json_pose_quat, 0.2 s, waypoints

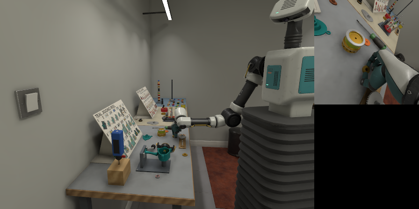R 450 -411 800, 0 0 -100, 0 -100 0, 11, tips 18 28 106, 18 64 108, 6 44 69, -10 40 61, -21 40 55. Base. Camera 709 772 1300, -11 -97 -21, -99 12 -2
{"arm": {"position": [0.450, -0.411, 0.800], "rotation": [0.000, -1.000, 0.002, 0.000], "gripper": 0.011, "thumb": [0.018, 0.028, 0.106], "index": [0.018, 0.064, 0.108], "middle": [0.006, 0.044, 0.069], "ring": [-0.010, 0.040, 0.061], "little": [-0.021, 0.040, 0.055]}, "base": [0.000, 0.000, 0.000]}

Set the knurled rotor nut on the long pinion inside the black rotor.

{"arm": {"gripper": 0.000, "thumb": [0.018, 0.032, 0.104], "index": [0.019, 0.058, 0.105], "middle": [0.006, 0.044, 0.066], "ring": [-0.010, 0.040, 0.059], "little": [-0.021, 0.040, 0.054]}}
